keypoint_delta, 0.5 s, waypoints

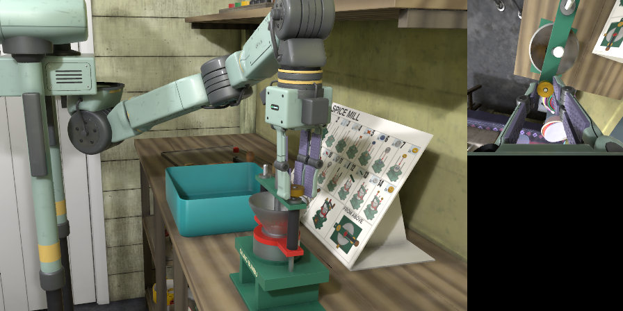R 95 223 680, 0 100 0, 86 0 51, 27. Base. Camera 448, 0 25 97, 100 -1 0

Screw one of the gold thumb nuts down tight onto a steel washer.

R501499501509500543492500456 B500500500
